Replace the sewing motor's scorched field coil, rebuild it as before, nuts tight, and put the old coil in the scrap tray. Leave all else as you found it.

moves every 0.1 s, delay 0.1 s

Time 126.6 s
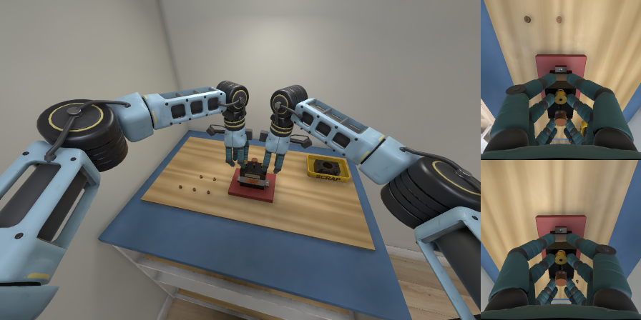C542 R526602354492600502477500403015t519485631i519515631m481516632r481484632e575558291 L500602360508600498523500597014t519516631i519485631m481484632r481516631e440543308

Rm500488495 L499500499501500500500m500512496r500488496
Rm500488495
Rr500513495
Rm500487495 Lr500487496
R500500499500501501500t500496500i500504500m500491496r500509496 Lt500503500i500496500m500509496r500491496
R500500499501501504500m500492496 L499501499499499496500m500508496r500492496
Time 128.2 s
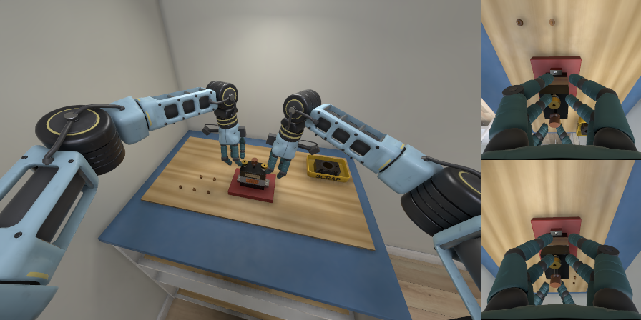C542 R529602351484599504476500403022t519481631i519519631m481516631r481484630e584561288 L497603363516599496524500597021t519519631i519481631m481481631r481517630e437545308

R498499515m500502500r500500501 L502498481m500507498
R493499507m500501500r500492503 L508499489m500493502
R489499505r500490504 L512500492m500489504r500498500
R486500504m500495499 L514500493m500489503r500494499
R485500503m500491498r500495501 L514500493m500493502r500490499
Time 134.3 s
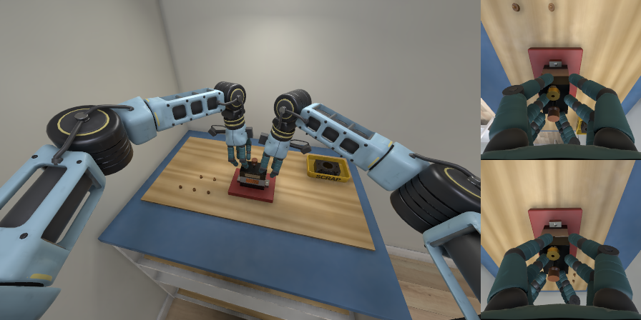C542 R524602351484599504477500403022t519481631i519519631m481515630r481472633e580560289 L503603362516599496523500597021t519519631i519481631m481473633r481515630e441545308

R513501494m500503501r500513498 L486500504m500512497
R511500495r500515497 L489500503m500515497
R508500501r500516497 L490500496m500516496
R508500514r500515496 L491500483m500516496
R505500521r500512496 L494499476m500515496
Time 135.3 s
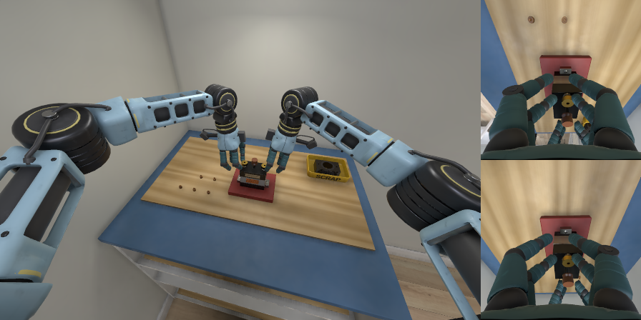C542 R529602356484599503477499403022t519481631i519519631m481527633r481485630e578559290 L498603357516599497522499597021t519519631i519481631m481485630r481527632e432544307

R487500503m500488498 L513500494m500497501r500488498
R489500502m500485497 L511500494r500486497
R491499496m500484496 L509500501r500485497
R492499484m500484496 L509500513r500484496
R495499476m500486496 L506500521r500486496
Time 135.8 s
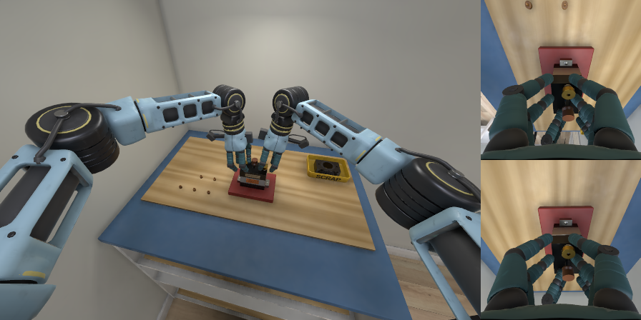C542 R524602357484599503477500403022t519481631i519519631m481521632r481481631e574559291 L503603356516599497523500597021t519519631i519481631m481481631r481522632e436544308

R501500478m500491497 L502499519r500490497
R506500485m500502501 L496500511r500502500
R510500491m500507502 L490500506r500507502
R512500493r500506499 L486500504m500505499
R514500494r500510499 L485500504m500508498
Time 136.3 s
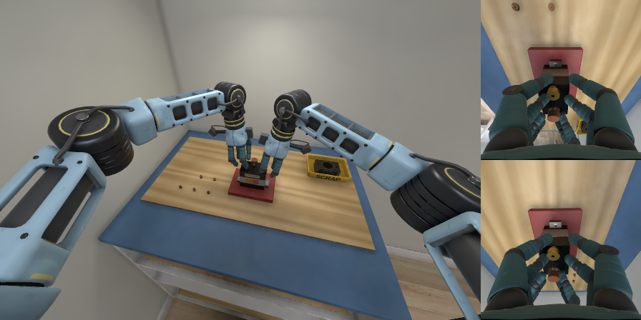C542 R524602351484599504477500403022t519481631i519519631m481515630r481472632e580560290 L503603362516599496523500597021t519519631i519481631m481473633r481515630e441546309

R513500494m500503501r500513498 L486500504m500512497r500503501
R511500495r500516497 L488500503m500514496
R509500501r500516496 L490499496m500516496
R508500514r500515496 L491499484m500516496e482494497
R506500521r500513496 L493499476m500515496e479491496
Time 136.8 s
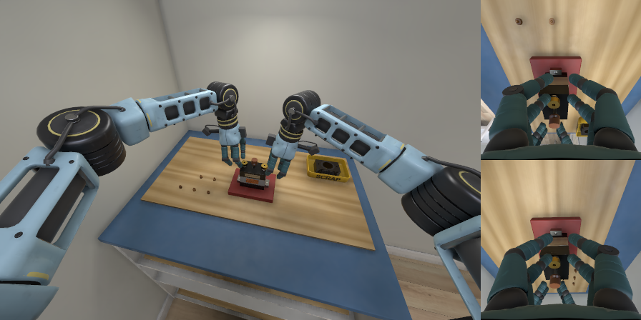C542 R529602350484599504476500403022t519481631i519519631m481519631r481481631e584561288 L498603363516599496524500597021t519519631i519481631m481478631r481519631e437546308

R500500519r500505499 L498499478
R495499511r500496501 L504499485m500499501
R490499505r500492502 L510500491m500493502
R487500504m500496499 L514500493r500496499
R485500503m500492498 L515500494m500494502r500491498
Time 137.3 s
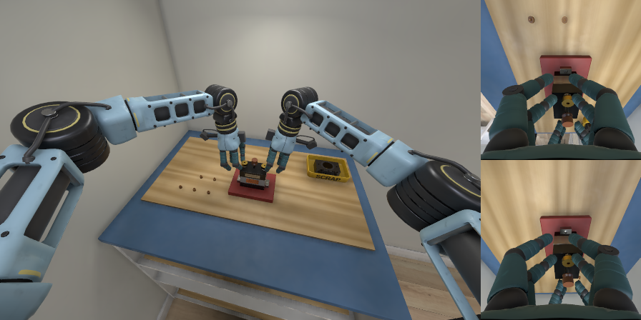C542 R529603356484599503477499403022t519481631i519519631m481527633r481484630e578559290 L498603357516599497523499597021t519519631i519481631m481485630r481527633e432543307

R487500503m500488498 L513500494m500497501r500488498
R489500502m500485497 L511500495r500485497
R491499496m500484496 L509500501r500484496
R492499484m500484496 L509500513r500484496
R495499476m500486496e516509496 L506499520r500486496
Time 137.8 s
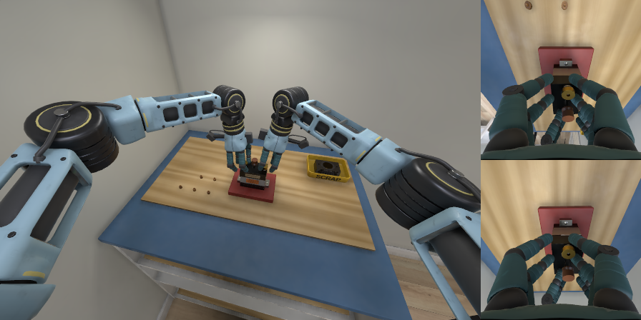C542 R524603357484599503477500403022t519481631i519519631m481521632r481481631e574559291 L503603356516599497523500597021t519519631i519481631m481481631r481522632e436543307

R501500478 L502499518r500490497
R506500485m500502501 L496499511r500502501
R510499491m500507502 L490500506r500507502
R512500493 L486500504m500505499
R514500494m500505501r500510498 L485500504m500508498
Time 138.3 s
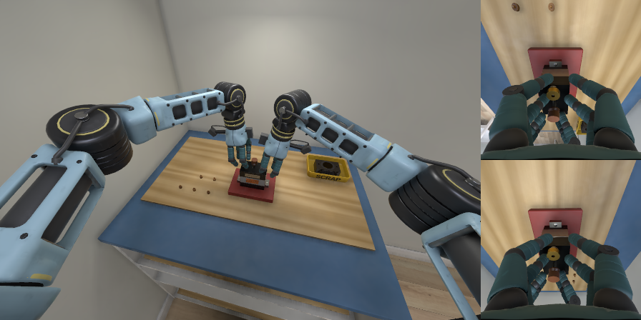C542 R524602351484599504477501403022t519481631i519519631m481515630r481472633e580561290 L503603362516599496523500597021t519519631i519481631m481473633r481515630e441545308

R513501496m500503501r500513498 L486500502m500512498r500503501
R512500499r500515497 L487500499m500514497
R510500501r500516497 L490500496m500516496
Rr500514496 L493499496m500515496
Lm500512496
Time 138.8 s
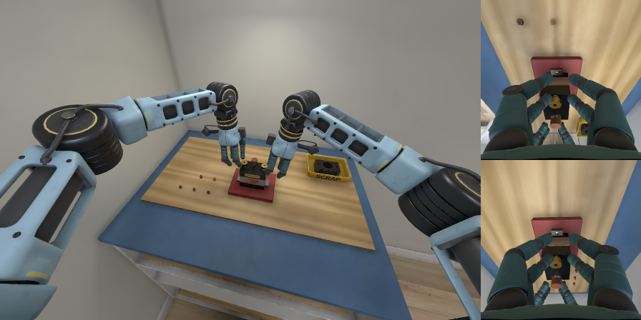C542 R529603351484599504477500403022t519481631i519519631m481519631r481482631e584561288 L497603362516599496523500597021t519519631i519481631m481480631r481519631e437545308

hold
Rr500503499 Lm500505498
Rr500501500 Lm500504499
R500500500 L500499498m500503500
R502500507r500499500 L498500491m500502500
R503500515r500498500 L497500482m500501500
R501499516r500496501 L499500481m500499500
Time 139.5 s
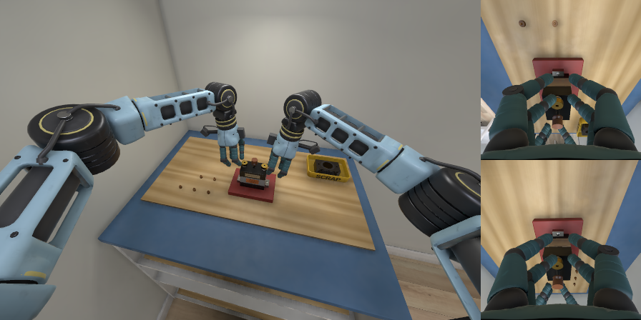C542 R530603352484599504477500403022t519481631i519519631m481519631r481487630e583561288 L497603362516599497523500597021t519519631i519481631m481486630r481519631e435545308

R496499512r500495501 L503499485m500496501
R491499506r500496501 L508499491m500495501
R488499504 L512500493
R486500503m500494499 L514500494r500493498
R486500504m500490498 L514500494r500489497
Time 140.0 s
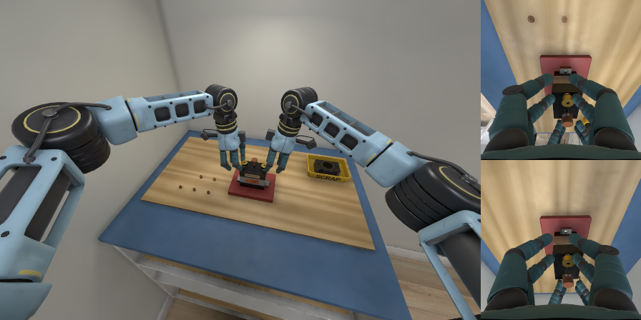C542 R529603356484599503477499403022t519481631i519519631m481527633r481482631e577560290 L498603357516599497523499597021t519519631i519481631m481483631r481527633e432543307

R488500503m500487497 L512500494r500486497
R490499501m500485496 L510500496r500485496
R492499490m500483496 L509500507r500484496
R493499478m500484496 L508500518r500485496
R498499476m500487496 L504500521r500488496
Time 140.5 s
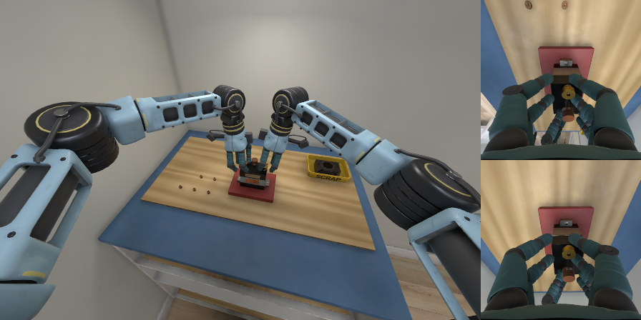C542 R524603357484599503477500403022t519481631i519519631m481522632r481481631e574559291 L503603356516599497523500597021t519519631i519481631m481482631r481522631e436544308

R503499481m500495499 L499499515r500496499
R508499489m500505501 L493499508r500505502
R511500492m500508503 L488500505r500507503
R513500493r500508499 L485500504m500506499r500507502
R513500494r500511498 L484500504m500510498
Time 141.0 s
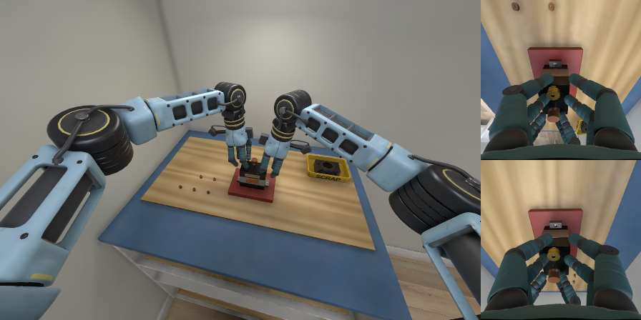C542 R524603351484599504477500403022t519481631i519519631m481515630r481472632e580561289 L503603362516599496523500597021t519519631i519481631m481473632r481515630e441545308

R511500495r500514497 L486500503m500513497
R509500497r500516497 L489500501m500515497
R508500507m500501500r500515496 L491500490m500516496
R508500518r500514496 L492499479m500515496
R504499520r500511497 L496499476m500512496
